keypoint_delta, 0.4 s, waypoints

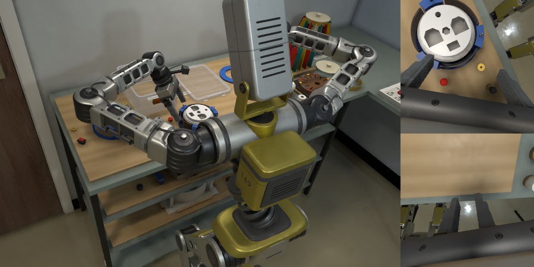R 330 719 1150, 0 100 0, 77 0 64, 26. L -20 769 997, 46 88 -6, -13 0 -99, 106. Base. Camera 1705, 5 66 75, 100 -7 0

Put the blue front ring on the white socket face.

R486525550477500511523500488 B500500500
